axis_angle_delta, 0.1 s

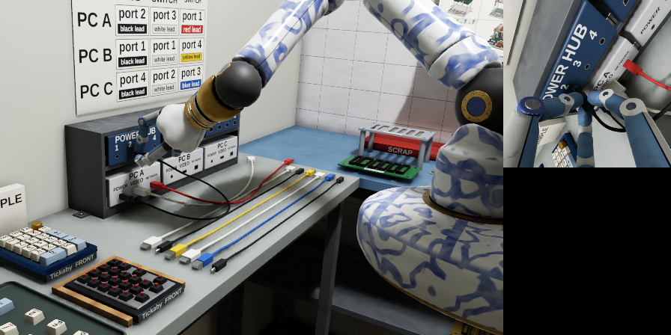R 608 196 118, 79 3 -62, -62 -3 -79, 8, tips 0 -14 144, 11 3 146, -11 3 146. Base. Camera -35 862 383, 50 -82 -29, -84 -54 6

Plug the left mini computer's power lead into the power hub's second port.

position: 0.4 0.0 0.0; gripper: 0.0; thumb: 0.0 0.4 -0.2; index: -1.8 -0.4 -1.0; middle: 1.7 -0.4 -1.0
